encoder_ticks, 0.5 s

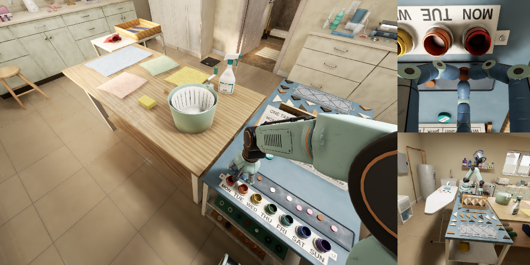R joints -35 26 107 -9 39 -15, 366 276 53, 0 0 -100, 54 84 0, 14, tips 0 -15 133, 13 8 133, -12 7 132. Torso joints 202. Base. Camera 38 256 665, 51 38 -77, 60 -80 0
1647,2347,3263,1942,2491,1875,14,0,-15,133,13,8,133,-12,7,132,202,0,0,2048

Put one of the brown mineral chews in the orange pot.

1661,2302,3385,1927,2417,1880,0,0,-12,131,9,6,130,-9,5,130,202,0,0,2048
